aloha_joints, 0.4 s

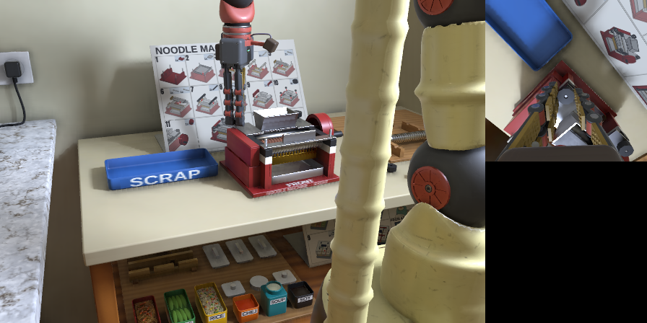R joints -11 10 24 85 0 61 -41, 601 114 132, -1 0 -100, 79 -62 0, 26. Torso joints 119. Camera -359 430 432, 87 -30 -38, -32 -95 0
[-0.194, 0.176, 0.421, 1.491, -0.001, 1.058, -0.712, 0.20, 0.119]

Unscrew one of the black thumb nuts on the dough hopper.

[-0.191, 0.176, 0.420, 1.489, 0.003, 1.060, -1.636, 0.31, 0.119]
